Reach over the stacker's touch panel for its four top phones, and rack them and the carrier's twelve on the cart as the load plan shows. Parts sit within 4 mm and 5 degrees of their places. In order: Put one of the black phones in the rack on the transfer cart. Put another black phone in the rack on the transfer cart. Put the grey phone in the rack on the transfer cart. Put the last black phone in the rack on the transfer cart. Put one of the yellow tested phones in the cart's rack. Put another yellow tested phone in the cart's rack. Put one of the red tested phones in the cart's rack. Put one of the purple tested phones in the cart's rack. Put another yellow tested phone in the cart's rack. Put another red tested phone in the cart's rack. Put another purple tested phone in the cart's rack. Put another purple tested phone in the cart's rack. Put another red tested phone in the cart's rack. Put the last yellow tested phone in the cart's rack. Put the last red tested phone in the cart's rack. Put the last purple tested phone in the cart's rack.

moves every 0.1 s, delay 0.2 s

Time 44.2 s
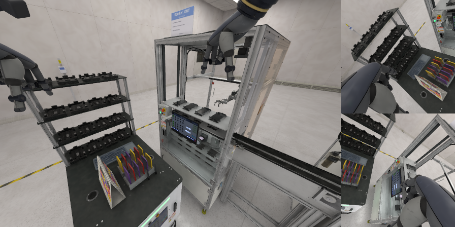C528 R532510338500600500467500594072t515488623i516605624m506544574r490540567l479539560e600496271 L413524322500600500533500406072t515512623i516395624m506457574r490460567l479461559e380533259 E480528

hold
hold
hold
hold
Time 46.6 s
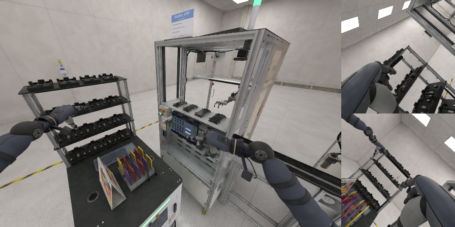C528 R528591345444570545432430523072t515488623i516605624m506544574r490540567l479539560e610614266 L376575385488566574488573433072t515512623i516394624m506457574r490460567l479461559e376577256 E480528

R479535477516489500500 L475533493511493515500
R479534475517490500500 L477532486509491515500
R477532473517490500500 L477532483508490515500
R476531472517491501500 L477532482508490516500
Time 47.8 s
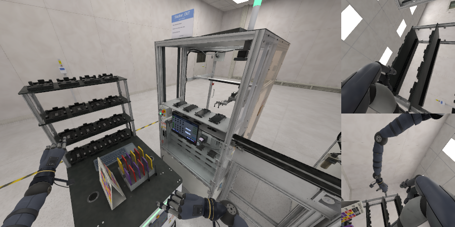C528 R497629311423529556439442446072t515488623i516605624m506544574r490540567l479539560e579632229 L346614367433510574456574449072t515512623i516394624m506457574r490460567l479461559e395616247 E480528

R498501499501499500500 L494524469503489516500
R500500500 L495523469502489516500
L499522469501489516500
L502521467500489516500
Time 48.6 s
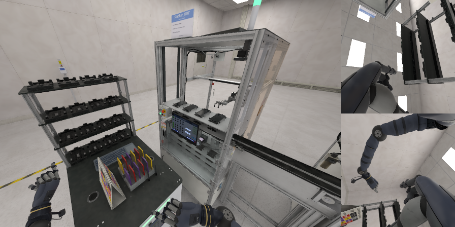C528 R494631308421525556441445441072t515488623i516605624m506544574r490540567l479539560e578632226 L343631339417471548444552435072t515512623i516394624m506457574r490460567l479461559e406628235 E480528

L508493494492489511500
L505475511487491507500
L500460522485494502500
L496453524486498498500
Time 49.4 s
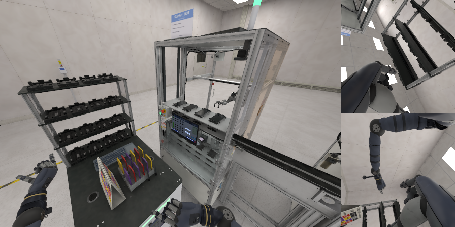C528 R494631308421525556441445442072t515488623i516605624m506544574r490540567l479539560e578632226 L343611341414472542452518414072t515512623i516394624m506457574r490460567l479461559e410632229 E480528

L493451479486499488500
L497461467487497486500
L500469458488496485500e482489486
L500472454488495485500e482487487
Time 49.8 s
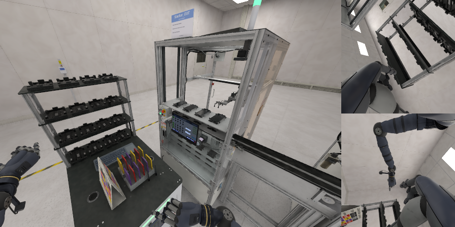C528 R494631308421525556441445442072t515488623i516605624m506544574r490540567l479539560e578632226 L340589335411495545455508411072t515512623i516394624m506457574r490460567l479461559e399626227 E480528

L501476457489495486500e481485490
L500480464491496488500e481485494
L499487477494497492500
L499495491
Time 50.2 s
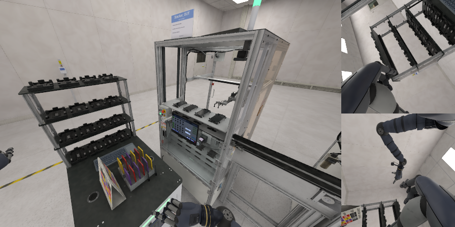C527 R494632308421525556441445441072t515488623i516605624m506544574r490540567l479539560e578632227 L340579317410519538462502408072t515512623i516394624m506457574r490460567l479461559e391620221 E480528

hold
L500501501500500499500
L500500500
hold
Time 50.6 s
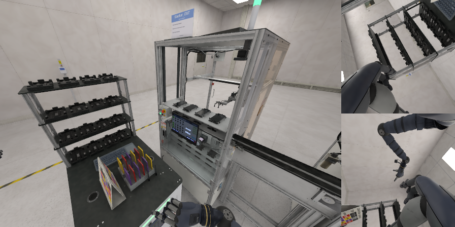C528 R494631308421525556441445442072t515488623i516605624m506544574r490540567l479539560e578632226 L340577313410525535463500407072t515512623i516394624m506457574r490460567l479461559e387617220 E480528

hold
hold
hold
Le510507512
Le519514523
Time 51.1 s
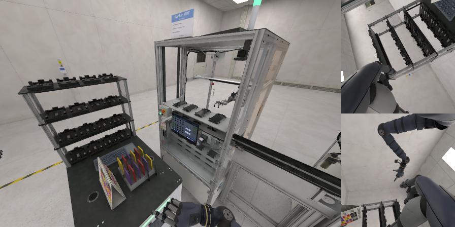C528 R494631308421525556441445442072t515488623i516605624m506544574r490540567l479539560e578632226 L340577313410526535463500407072t515512623i516394624m506457574r490460567l479461559e387617220 E480528

Le523514528
Le523512529
Le523509529
Le517506521
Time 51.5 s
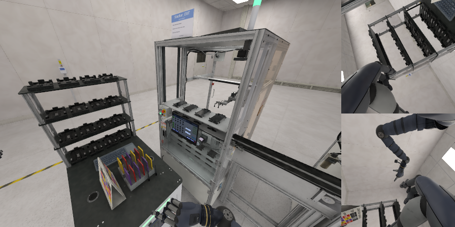C528 R494631308421525556441445442072t515488623i516605624m506544574r490540567l479539560e578632226 L340577313410526536463501407072t515512623i516394624m506457574r490460567l479461559e394622228 E480528

hold
hold
hold
E492503
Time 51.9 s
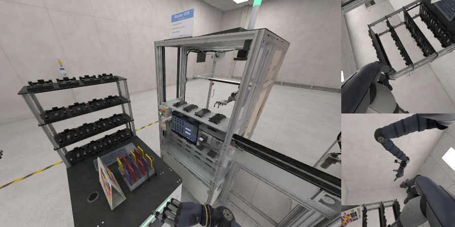C528 R494632308421525556441445442072t515488623i516605624m506544574r490540567l479539560e578632226 L340577313410526536463500407072t515512623i516394624m506457574r490460567l479461559e400624236 E480528

E476511
E463517
E465516
hold
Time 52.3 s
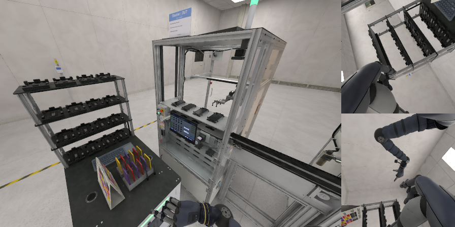C528 R491631308420525554442445440072t515488623i516605624m506544574r490540567l479539560e578632229 L338577308409526533466500406072t515512623i516394624m506457574r490460567l479461559e400624233 E478528

hold
hold
hold
hold
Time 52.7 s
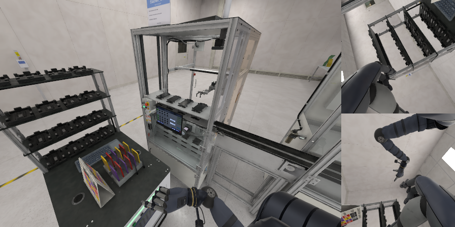C531 R482630307414525544450445433072t515488623i516605624m506544574r490540567l479539560e578631239 L329575288406526522478500403072t515512623i516394624m506457574r490460567l479461559e400623222 E472531

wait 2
B499500496
B497500487
B495500473
R502500500 L502499501 B492500459
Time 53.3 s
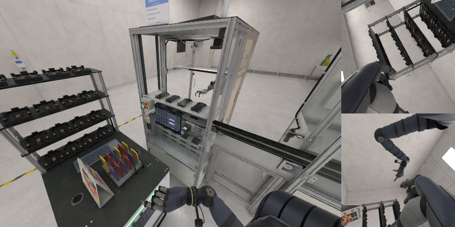C531 R482630307414525544450445433072t515488623i516605624m506544574r490540567l479539560e578630239 L329575288406526521478500402072t515512623i516394624m506457574r490460567l479461559e400623221 E471532

B489501448
L502499501 B487501439
B486501432
L501500500 B485501426
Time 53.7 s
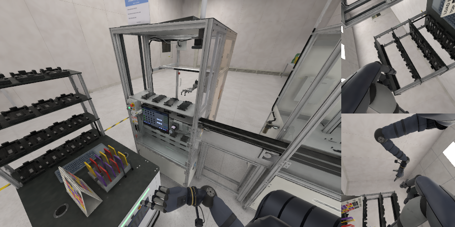C532 R482630307414525544450445433072t515488623i516605624m506544574r490540567l479539560e577630241 L329576288406526521478500402072t515512623i516394624m506457574r490460567l479461559e400623219 E471532

B484501423
B484501424
R501499500 B484501427
B485501432
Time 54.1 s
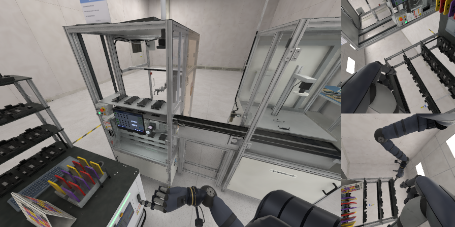C531 R482630307414525544450445433072t515488623i516605624m506544574r490540567l479539560e577630242 L329576289406526521478500402072t515512623i516394624m506457574r490460567l479461559e400623219 E471532

B487501439
L499500499 B489501448
B492500459
R498501500 L498500499 B494500472
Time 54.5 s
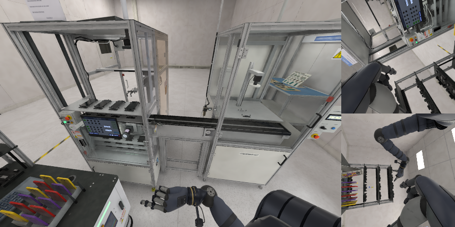C531 R482630307414525544450445433072t515488623i516605624m506544574r490540567l479539560e577630241 L329575289406526521478500402072t515512623i516394624m506457574r490460567l479461559e400623220 E471532

B497500486
R498500500 L498501498
hold
L499500500
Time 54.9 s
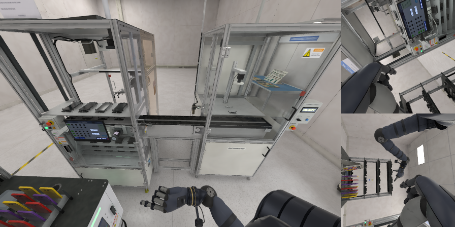C531 R482630307414525544450445433072t515488623i516605624m506544574r490540567l479539560e577630239 L329575288406526521478500402072t515512623i516394624m506457574r490460567l479461559e400623221 E471532

hold
hold
hold
B503500499
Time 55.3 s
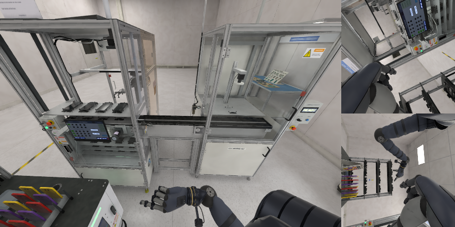C531 R482630307414525544450445433072t515488623i516605624m506544574r490540567l479539560e578631239 L329575288406526521478500402072t515512623i516394624m506457574r490460567l479461559e400623221 E471532

B511500497
B521500494
B532500491
B541500488
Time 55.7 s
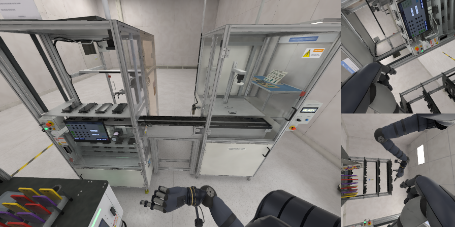C531 R482630307414525544450445433072t515488623i516605624m506544574r490540567l479539560e577631240 L329575288406526521478501402072t515512623i516394624m506457574r490460567l479461559e400623222 E471532

B550499485
B557499483
B563499483
B566499483
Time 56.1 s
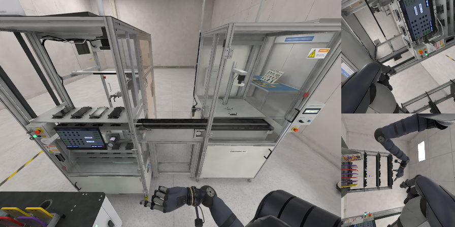C531 R482630307414525544450445433072t515488623i516605624m506544574r490540567l479539560e579631237 L329575288406526522478501402072t515512623i516394624m506457574r490460567l479461559e402623218 E471532

B568499481
B568499481
B566499482
B563499483
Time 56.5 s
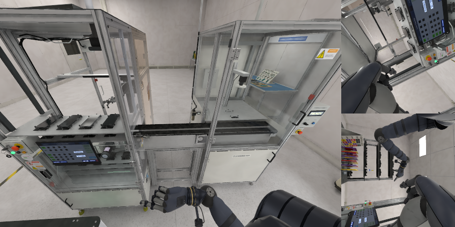C531 R482630307414525544450445433072t515488623i516605624m506544574r490540567l479539560e579631236 L329575288406526521478500402072t515512623i516394624m506457574r490460567l479461559e402623217 E471532

B558499484
B551499486
B543499489
B534499491
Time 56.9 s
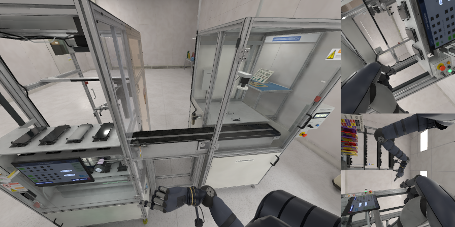C532 R482630307414525544450445433072t515488623i516605624m506544574r490540567l479539560e579630236 L329576288406526521478500402072t515512623i516394624m506457574r490460567l479461559e402623218 E471532

B523500494
B512500498
hold
hold
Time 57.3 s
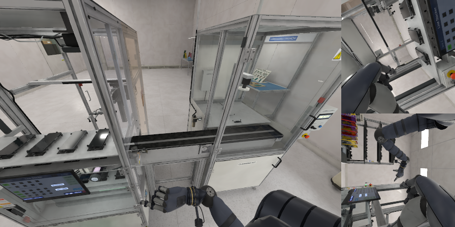C532 R482630306414525543450445433072t515488623i516605624m506544574r490540567l479539560e579630237 L329576288406526521478500402072t515512623i516394624m506457574r490460567l479461559e401623219 E471532

hold
hold
hold
L509506513499505499500
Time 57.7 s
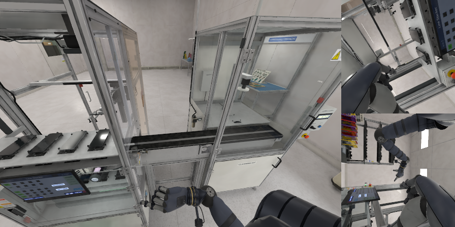C531 R482630307414525544450445433072t515488623i516605624m506544574r490540567l479539560e577631240 L329575288406526521478501402072t515512623i516394624m506457574r490460567l479461559e400623222 E471532

L520510523497511498500
L528513530496514497500e502500505
L531514534496516496500e502500508
L532517538496518495500e502499509
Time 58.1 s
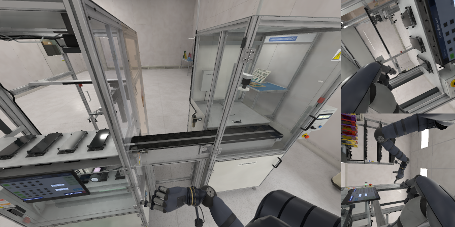C531 R482630307414525544450445433072t515488623i516605624m506544574r490540567l479539560e578631239 L335578295409528530468498405072t515512623i516394624m506457574r490460567l479461559e401623221 E471532

L531517538495518496500e501498509
L531517538495518496500e501497511
L531516537496518496500e500496513
L531516537496517496500e501496515
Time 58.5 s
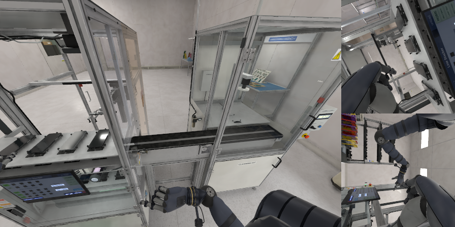C532 R482630307414525544450445433072t515488623i516605624m506544574r490540567l479539560e578631239 L349586311421536549445495416072t515512623i516394624m506457574r490460567l479461559e401623225 E471532

L531516538496517496500e501495518
L531517538496518495500e501493519
L531516538496518495500e501492521
L531516538496517496500e502490523
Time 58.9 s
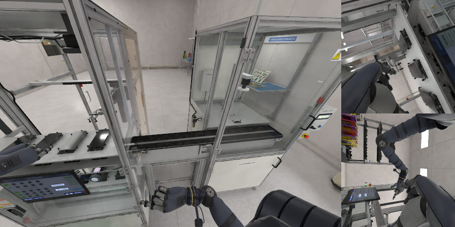C531 R482630307414525544450445433072t515488623i516605624m506544574r490540567l479539560e578630239 L363593328438544565426494433072t515512623i516394624m506457574r490460567l479461559e402621232 E471532

L531516538496517496500e503488525
L531516538496518496500e503486527
L531516539495518496500e504484530
L531516539495518496500e500479528
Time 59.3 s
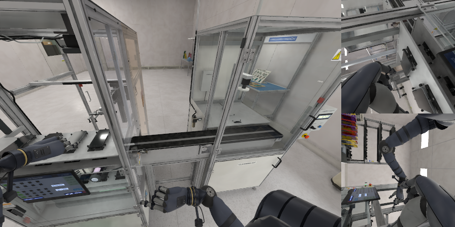C531 R482630307414525544450445433072t515488623i516605624m506544574r490540567l479539560e578631239 L377600345459552575411495455072t515512623i516394624m506457574r490460567l479461559e403617241 E471532

L530516538496517496500e496475526
L525514532497514496500e494474522
L520511525497511497500e497477520
L511506514499507499500
